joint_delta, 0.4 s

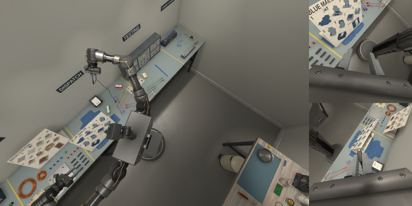R joints 145 39 -133 73 -66 76 25, 535 -307 639, -1 67 -75, 93 28 23, 11. L joints 126 73 -116 102 -74 48 45, 430 401 411, -5 -65 -75, -99 -8 13, 44. Torso joints 917. Base. Camera -143 23 1512, 13 -33 -94, -94 -33 -2

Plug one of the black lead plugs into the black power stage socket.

R499495498497502505497489 L500500498496498501494500 B500500530
